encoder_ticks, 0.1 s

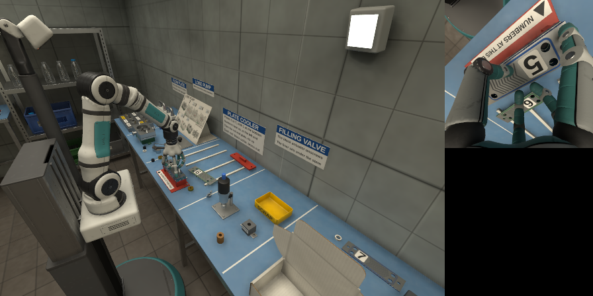R joints -32 10 126 0 46 25, 402 219 79, -2 -2 -100, 99 13 -2, 40, tips 0 -28 144, 91 -29 144, 16 23 145, -16 23 145, -90 -30 144. Torso joints 644. Base. Camera 187 -791 786, 40 76 -51, 89 -46 0
1678,2159,3478,2048,2572,2330,40,0,-28,144,91,-29,144,16,23,145,-16,23,145,-90,-30,144,644,0,0,2048

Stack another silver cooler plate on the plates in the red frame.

1678,2160,3481,2047,2566,2331,50,0,-36,146,102,-33,138,21,29,146,-21,28,146,-103,-34,137,644,0,0,2048
